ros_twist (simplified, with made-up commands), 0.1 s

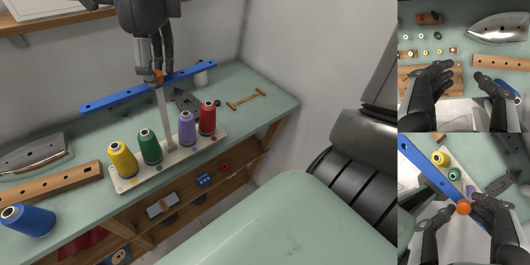R 424 -135 282, 1 1 -100, 81 -59 0, 30, tips 0 -25 145, 23 23 146, 0 23 146, -23 23 146. L 491 363 152, 29 -4 -96, -14 -99 0, 39, tips 0 29 145, 23 -28 146, 0 -28 146, -23 -28 147. Base. Camera 117 -39 482, 53 -34 -78, -54 -84 0

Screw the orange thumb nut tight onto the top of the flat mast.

right_twist: {linear: {x: 0.002, y: -0.006, z: -0.001}, angular: {x: 0.01, y: 0.04, z: 0.11}}
right_gripper: {position: 0.023}
right_thumb: {thumb_x: 0.000, thumb_y: 0.017, thumb_z: 0.000}
right_index: {index_x: 0.000, index_y: -0.016, index_z: 0.000}
right_middle: {middle_x: 0.000, middle_y: -0.027, middle_z: 0.000}
right_ring: {ring_x: 0.000, ring_y: -0.024, ring_z: 0.001}
left_twist: {linear: {x: 0.000, y: 0.000, z: 0.000}, angular: {x: 0.00, y: 0.00, z: 0.00}}
left_gripper: {position: 0.040}
left_thumb: {thumb_x: 0.000, thumb_y: 0.000, thumb_z: 0.000}
left_index: {index_x: 0.000, index_y: 0.000, index_z: 0.000}
left_middle: {middle_x: 0.000, middle_y: 0.000, middle_z: 0.000}
left_ring: {ring_x: 0.000, ring_y: 0.000, ring_z: 0.000}
cmd_vel: {linear: {x: 0.000, y: 0.000}, angular: {z: 0.00}}
